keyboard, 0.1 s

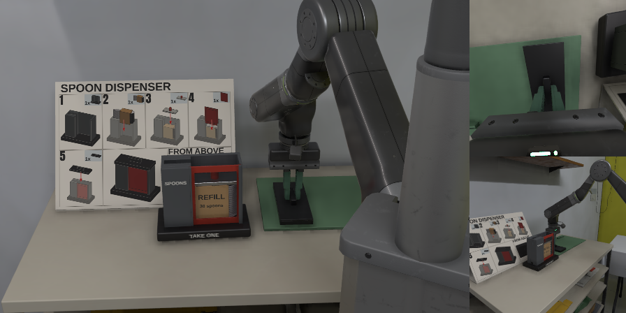R 130 676 1214, 0 100 0, -100 0 -3, 13. Base. Camera 715, 0 43 90, 100 0 0

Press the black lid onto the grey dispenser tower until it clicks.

> r10 s1 x13
